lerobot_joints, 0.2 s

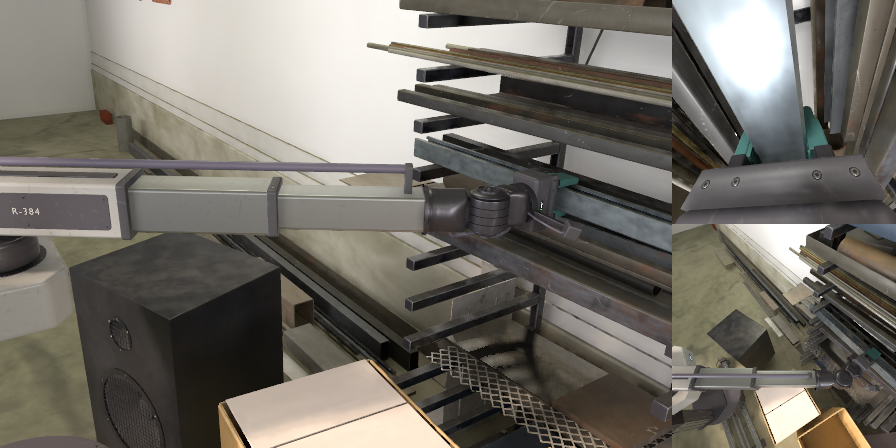R joints 34 216 216 89 -35 1, 921 -470 881, 100 1 -1, -1 0 -100, 41. Torso joints 414. Camera 4 -1178 1256, 49 79 -37, 85 -53 1
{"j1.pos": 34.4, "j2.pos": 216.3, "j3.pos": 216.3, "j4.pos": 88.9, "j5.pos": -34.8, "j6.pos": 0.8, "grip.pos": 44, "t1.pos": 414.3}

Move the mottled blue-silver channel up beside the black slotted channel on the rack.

{"j1.pos": 34.4, "j2.pos": 215.7, "j3.pos": 215.7, "j4.pos": 88.0, "j5.pos": -34.6, "j6.pos": 1.8, "grip.pos": 1, "t1.pos": 414.1}
